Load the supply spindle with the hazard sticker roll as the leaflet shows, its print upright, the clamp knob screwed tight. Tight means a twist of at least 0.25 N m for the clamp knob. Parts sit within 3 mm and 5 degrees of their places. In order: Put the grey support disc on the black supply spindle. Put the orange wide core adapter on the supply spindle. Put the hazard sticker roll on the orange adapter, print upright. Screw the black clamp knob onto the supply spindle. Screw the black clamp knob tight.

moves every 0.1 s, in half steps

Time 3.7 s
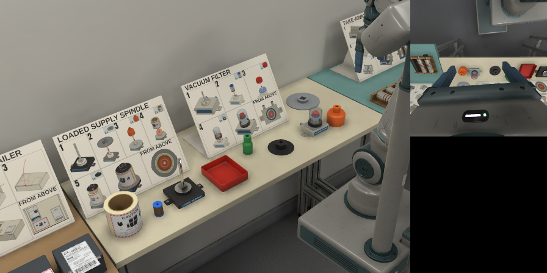C534 R616678610501600500423501436110e624626522

hold
B501500504
B505500515
B509500531
B514501547
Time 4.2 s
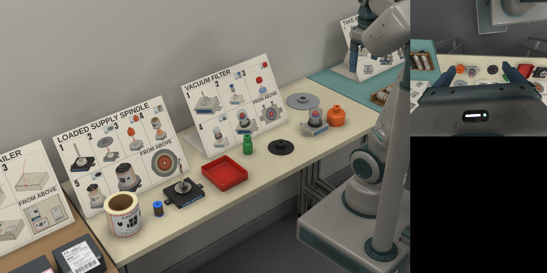C534 R610678612501600500427501432110e623626524

R498500500 B518501559
R498500500 B520501566
B522501571
B523502574
R498500500 B523502574
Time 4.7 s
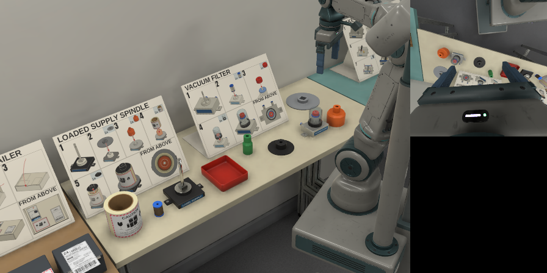C534 R580678615501600500446501416110e615626533

B521501568
B518501559
B515501549
B511501537
R502500500 B506501521
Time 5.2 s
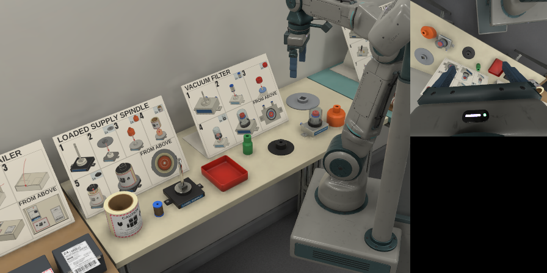C534 R558678612501600500463501407110e607626538

hold
hold
hold
hold
hold
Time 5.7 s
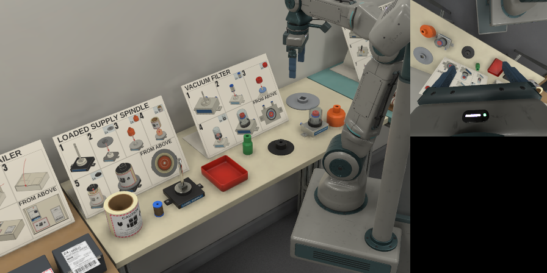C534 R558678612501600500463501407110e607626539

R506510522500496498469 B500500500
R512524547500492496500
R517538575497482494500
R521546590497474492500
R523548600497470490500
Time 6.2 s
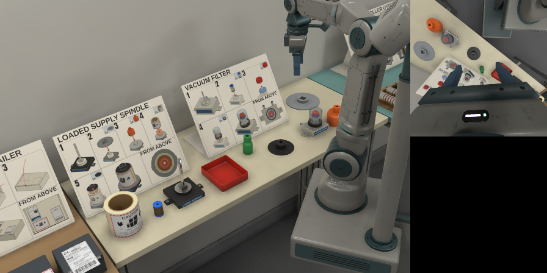C534 R562687628506600499478500403079e595624546

R526550602499468488500
R528550604501468488500
R528550604501470488500
R528550604503470488500
R526552604503468488500
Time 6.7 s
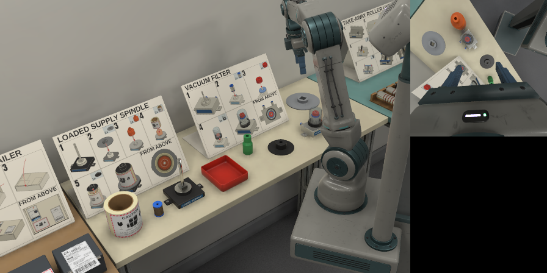C534 R569700656517599501506500400079e567628566

R526550604503468488500
R526550606503468490500
R526550606505468489500
R528550606505468489500
R526550604505468489500
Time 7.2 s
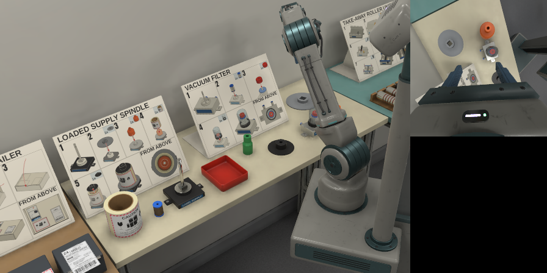C534 R576713683526596509535499406079e556640589

R524550606507468489500
R524552606509468489500
R524554604509468491500
R521560598507468491500
R521568592509468491500
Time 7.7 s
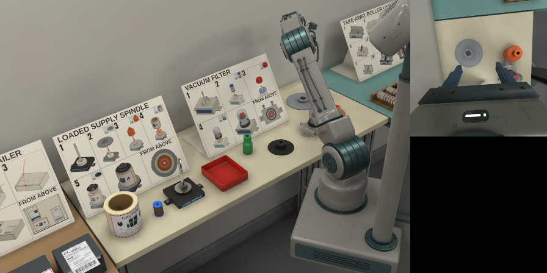C534 R583728710530593522560499420079e558655609

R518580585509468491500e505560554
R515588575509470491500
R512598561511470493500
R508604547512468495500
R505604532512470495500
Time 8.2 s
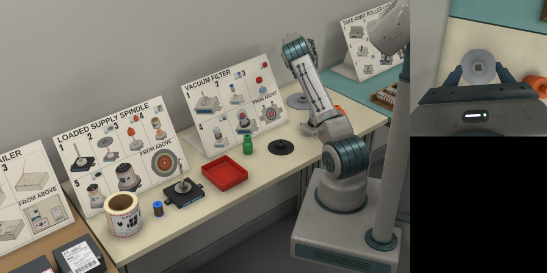C534 R587753726528589537580500440079e560670621

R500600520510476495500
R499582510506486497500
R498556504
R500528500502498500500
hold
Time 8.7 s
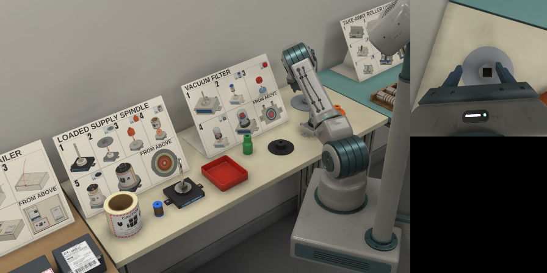C534 R587769728526587543585500448079e561677626

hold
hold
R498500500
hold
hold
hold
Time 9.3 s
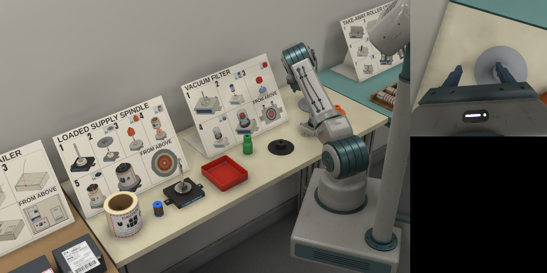C534 R586769728526587543585500448079e561677626

R513498489
R526496475
R539494464
R541494462
R537496468
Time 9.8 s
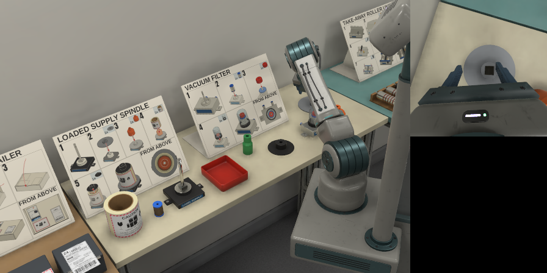C534 R593768722526586543585500448079e564670623

R526498475
R513498487
hold
hold
hold
hold
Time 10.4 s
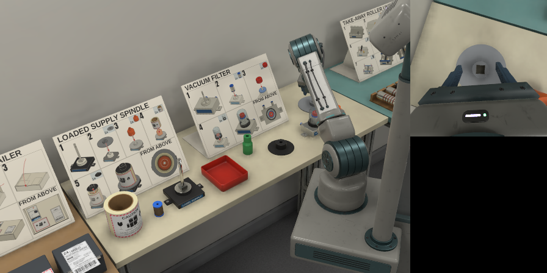C534 R597767719526587543585500448079e566668622

R502520498e493514507
R504538498500502500500
R504542498
R502528500500500500500
R502516498
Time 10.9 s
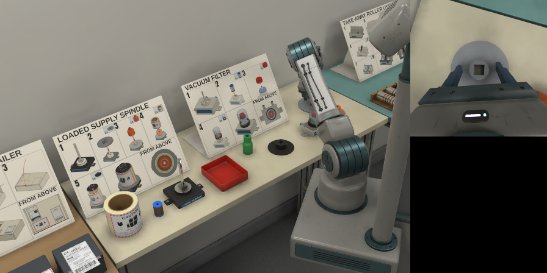C534 R597775718526587542585500447079e565672624

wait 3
R500498500500500500460
R500500500500500500460
R500500500500500500460
hold
hold
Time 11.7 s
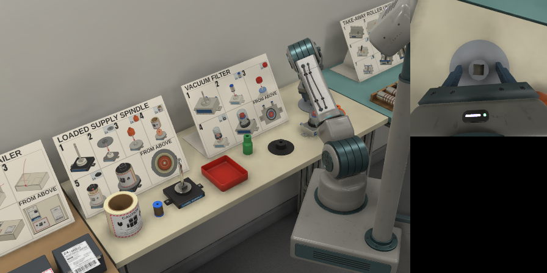C534 R597775718526587542585500447079e565672624

hold
R500500500500500500480
hold
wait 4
R500476500
R500448500
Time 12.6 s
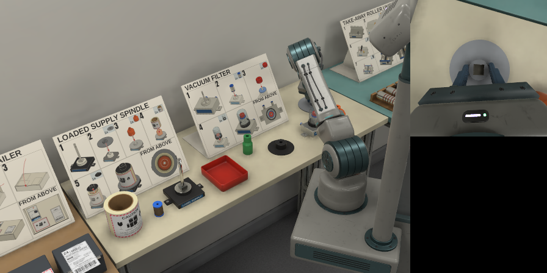C534 R597774718526587542585500447047e565671624

R498418498
R495402494500502500500
R489394487500504500500
R478394478500504500500e481446452
R465404465500504500500e471448445
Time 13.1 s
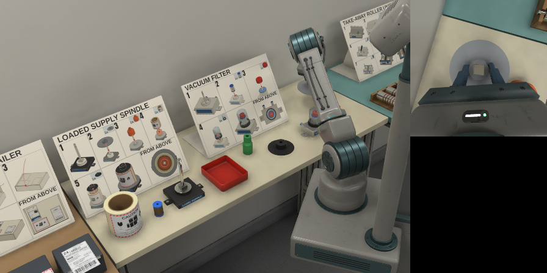C534 R595749716527587542584500446047e564658614

R451416452498504500500
R442432441498504500500
R433448432500504500500
R427468427500504498500
R423482425500504498500
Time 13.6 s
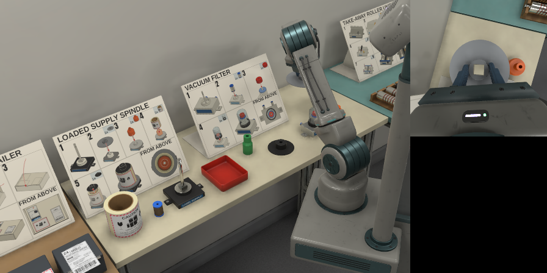C534 R579732700528587541582500443047e555645596

R420494423498506500500
R420500421e456482434
R422500421500504500500e458484434
R420502421500504498500
R422500421498506498500
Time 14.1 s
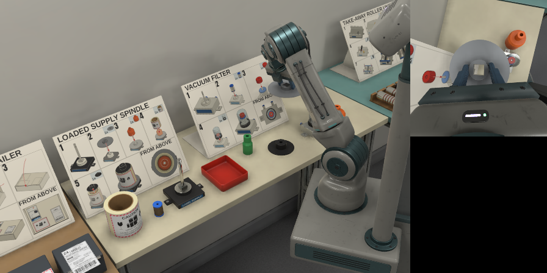C534 R558732679530587540580500440047e545640578

R422502423
R422500423500504500500
R422500423500504500500
R422500421500504500500e476498442
R422500423498504500500e477502444
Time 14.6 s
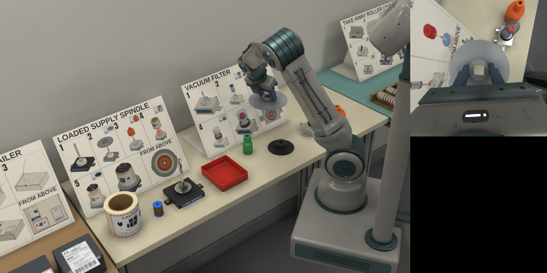C534 R538732659532587539577500436047e539637562

R422500421498504500500
R422500423500504500500
R422500423500504500500
R420500423500504500500
R422500423498504500500
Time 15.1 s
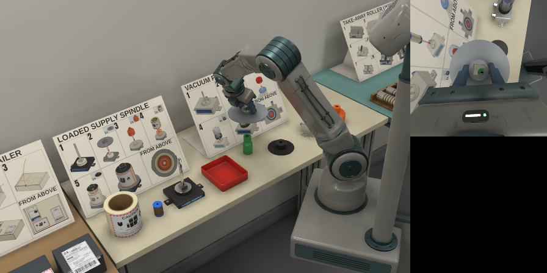C534 R517732638533587538575500434047e535638549

R422500423498506500500e476514458
R422500423
R420500423500504498500
R422500423500504498500
R422500423500504500500
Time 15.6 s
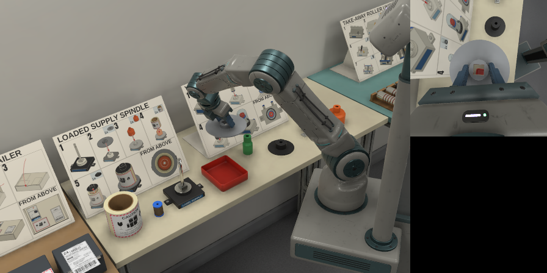C534 R496732617535587536572500430047e529642538

R422500423500504500500e475522466
R424500423498504500500e471528467
R422500423498504500500
R422498423500504500500
R422500423500504500500
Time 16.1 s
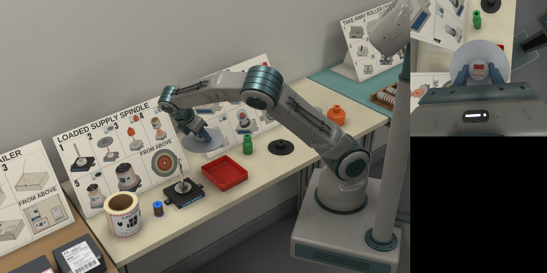C534 R475732597536587534569500428047e522649530

R425500427500504500500
R436500436
R449500449500502500500e474530482
R465500465e481524488
R476500478e489516493
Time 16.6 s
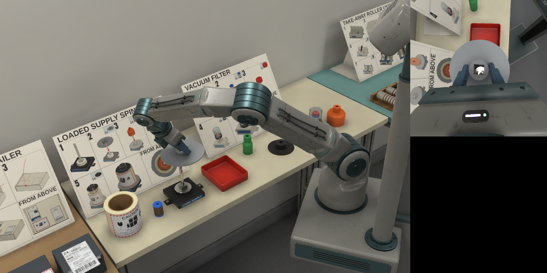C534 R459732581537586534567500426047e514657525

hold
R498498496
hold
hold
hold
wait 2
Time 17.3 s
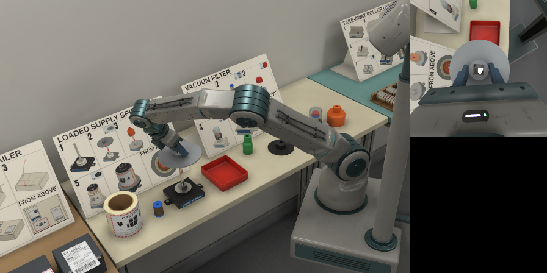C534 R458732580537587534567500426047e514658525

R498516496
R495538492
R495566492
R498584498
R502598500e475538490
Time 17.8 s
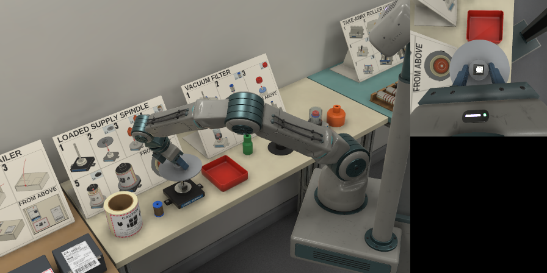C534 R457747579537586534567500426047e510663524

R500600500500500502500e473542490
R500582500e477536494
R500558500e484526498
R502536500e490518499
R500524500
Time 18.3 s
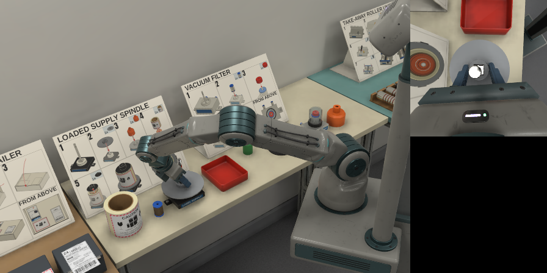C534 R457764578537587534567500426047e505672523

R500518500
R500516502
R500510500
R500506500
hold
hold
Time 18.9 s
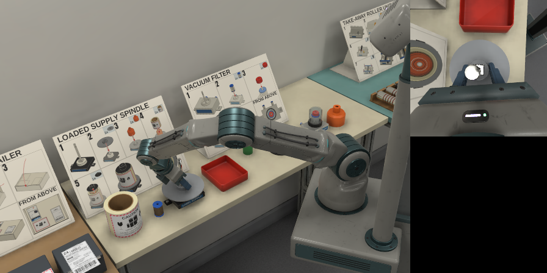C534 R457767578536587534567501426047e504673523

R500506500498500500521
hold
hold
hold
hold
hold
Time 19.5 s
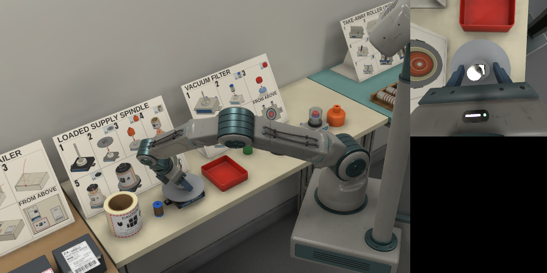C534 R457767579536587534567501426068e504673523

R502480500
R502452500
R502420500
R502402500e528456501
R504394504e530454501
